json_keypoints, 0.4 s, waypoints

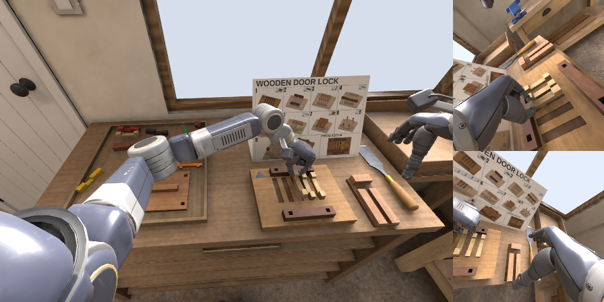R 530 -241 249, 0 0 -100, 100 0 0, 96, tips 15 -12 123, 21 106 124, 4 106 125, -13 107 122, -28 104 102. L 563 -54 68, -5 -6 -100, -40 91 -4, 4, tips 16 -33 124, 16 -58 126, 7 -45 63, -10 -43 56, -22 -42 51. Base. Head 20 45. Camera 111 26 571, 66 24 -71, 34 -94 0
{"right": {"points": [530.5, -240.9, 369.4, 472.3, -240.8, 249.5, 588.3, -240.8, 249.3], "thumb": [14.9, -12.0, 123.1], "index": [21.1, 105.6, 124.2], "middle": [3.9, 106.3, 125.3], "ring": [-12.5, 106.7, 121.6], "little": [-28.1, 104.4, 102.2]}, "left": {"points": [568.2, -47.1, 187.5, 557.8, -43.5, 67.4, 567.4, -65.1, 68.3], "thumb": [15.8, -33.1, 124.3], "index": [15.7, -58.4, 125.6], "middle": [6.7, -45.0, 62.6], "ring": [-10.1, -43.4, 55.8], "little": [-21.9, -41.9, 51.0]}, "base": [0.0, 0.0, 0.000], "head": [0.342, 0.788]}

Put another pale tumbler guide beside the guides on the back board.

{"right": {"points": [530.3, -241.0, 369.3, 472.2, -241.0, 249.4, 588.2, -241.0, 249.3]}, "left": {"points": [568.0, -49.1, 182.2, 558.2, -45.2, 62.2, 566.1, -63.6, 62.7], "thumb": [17.2, -42.3, 121.9], "index": [17.6, -50.8, 122.8], "middle": [6.7, -45.0, 62.4], "ring": [-10.2, -43.7, 55.6], "little": [-21.3, -41.1, 51.6]}, "base": [0.2, -0.5, 0.000]}
